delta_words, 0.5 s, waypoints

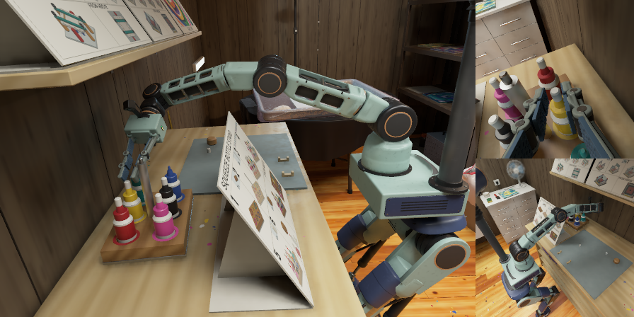R -295 337 719, -13 48 -87, -99 1 15, 21. Base. Camera 1342, -3 40 92, 100 7 0

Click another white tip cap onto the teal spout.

R right 24 up 16 away 96 tipaway 3 cw 10 tipright 2 open 10
